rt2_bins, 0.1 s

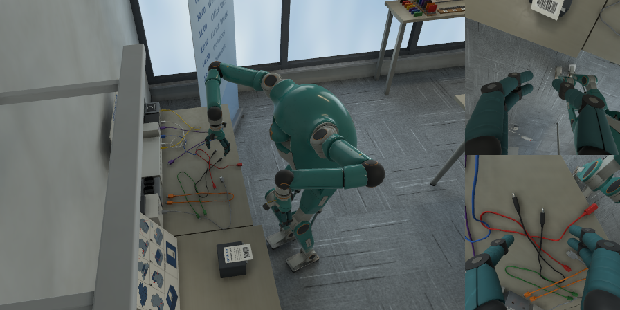R 388 -229 840, 1 0 -100, -60 80 -1, 88, tips 0 -55 146, 12 50 147, -12 50 147. L 361 405 986, 1 -5 -100, 1 -100 5, 30, tips 0 24 145, 12 -23 146, -12 -23 146. Base. Camera 884 1300 2312, -26 -68 -69, -92 39 -5

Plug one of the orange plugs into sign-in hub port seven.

0 128 128 128 128 128 128 111 128 129 128 128 125 128 128 125 128 128 128 128 128 128 128 194 128 128 128 128 128 128 128 128 128 131 128 130
